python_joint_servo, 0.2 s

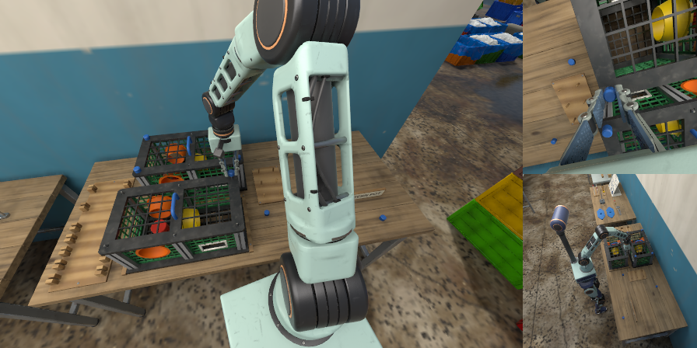R joints 12 31 22 108 -16 44 29, 499 45 246, 0 0 -100, 17 99 0, 22. Torso joints 448. Base. Head -20 50. Camera -8 109 820, 60 -22 -77, -34 -94 0
arm.servo_j([0.208, 0.546, 0.382, 1.877, -0.283, 0.771, 0.500])
arm.gripper.move(0.022)
torso.move(0.448)
base.move(0.000, 0.000, 0.000)
head.move(-0.349, 0.874)

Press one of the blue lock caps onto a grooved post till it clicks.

arm.servo_j([0.198, 0.556, 0.371, 1.890, -0.296, 0.740, 0.513])
arm.gripper.move(0.009)
